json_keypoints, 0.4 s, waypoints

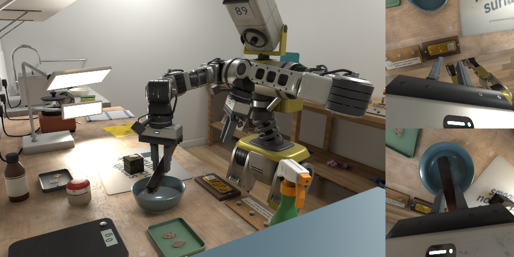R 529 67 981, 0 -1 -100, 52 -86 0, 24. L 321 104 1033, 24 -16 -96, -56 -83 0, 34. Base. Camera 944 733 1324, -59 -75 -29, -79 62 0
{"right": {"points": [529.5, 67.4, 1101.4, 517.8, 85.4, 981.4, 540.4, 48.0, 981.5]}, "left": {"points": [291.7, 123.8, 1148.0, 305.9, 82.1, 1033.2, 335.9, 126.8, 1033.2]}, "base": [0.0, 0.0, 0.000]}

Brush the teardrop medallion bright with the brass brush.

{"right": {"points": [530.2, 67.4, 1060.3, 524.8, 75.4, 940.3, 535.1, 58.3, 940.3]}, "left": {"points": [291.9, 123.0, 1148.0, 306.1, 81.3, 1033.2, 336.0, 126.0, 1033.3]}}
